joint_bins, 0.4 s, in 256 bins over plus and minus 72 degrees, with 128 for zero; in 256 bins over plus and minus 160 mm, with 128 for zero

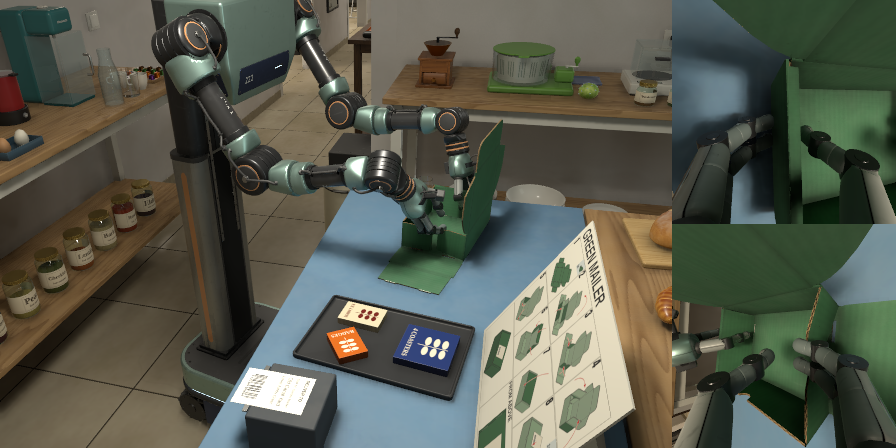R joints 26 -2 79 37 -80 92, 633 -80 82, 35 61 -71, 13 -78 -61, 20, tips 0 -19 146, 12 18 147, -12 18 147. L joints 32 -9 67 5 -79 90, 656 107 25, 32 -24 -91, -10 -97 22, 24, tips 0 23 144, 12 -18 145, -12 -18 145. Torso joints 764. Base. Camera 979 -1244 734, -41 77 -48, 89 46 -3

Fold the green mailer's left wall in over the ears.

128 128 128 128 128 128 58 128 128 128 128 128 128 128 128 128 124 136 132 153 132 119 15 128 123 127 128 133 127 128 132 127 128 128 128 128
